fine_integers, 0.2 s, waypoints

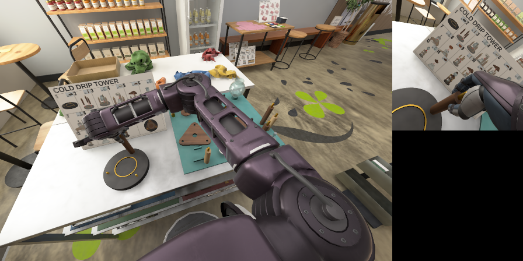R 528 93 959, 0 0 -100, 100 -4 0, 19, tips 12 23 104, 20 54 105, 5 55 105, -8 35 47, -19 35 42. Base. Head -28 52. Camera 118 -35 1395, 55 -29 -78, -46 -89 0
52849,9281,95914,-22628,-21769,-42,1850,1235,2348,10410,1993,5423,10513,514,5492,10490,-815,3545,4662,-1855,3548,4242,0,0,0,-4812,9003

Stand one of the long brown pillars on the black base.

52923,9243,95816,-21954,-22476,96,1987,1232,2147,10411,1997,5624,10514,573,5693,10487,-824,3514,4684,-1831,3550,4236,-1,1,1,-4809,9002
